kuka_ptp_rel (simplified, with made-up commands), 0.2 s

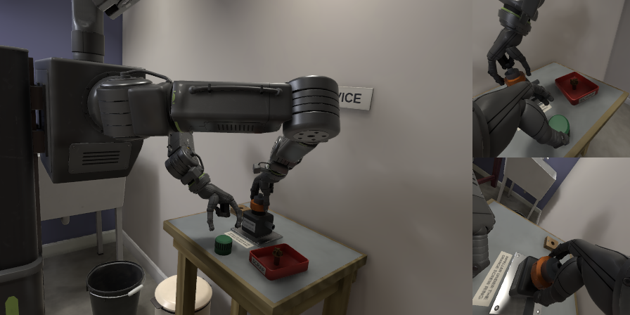R joints 100 45 -121 103 110 -32 -30, 497 -118 99, -1 -2 -100, 30 95 -2, 63, tips 13 2 104, 20 77 105, 5 77 105, -8 34 55, -18 33 50. L joints 79 9 -113 120 20 -65 131, 348 -149 74, -11 -49 -87, -98 22 0, 62, tips 13 -2 104, 19 -76 105, 5 -77 105, -8 -34 55, -18 -33 50. Torso joints 736. Camera -112 -748 421, 61 76 -21, 79 -61 9

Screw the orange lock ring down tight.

R: PTP_REL {A1 -5.45, A2 -4.71, A3 7.12, A4 -10.50, A5 8.43, A6 -17.17, A7 -26.45}
L: PTP_REL {A1 -0.32, A2 0.07, A3 -0.25, A4 -0.18, A5 -0.48, A6 0.17, A7 0.09}
SET_torso({t1 2.7})
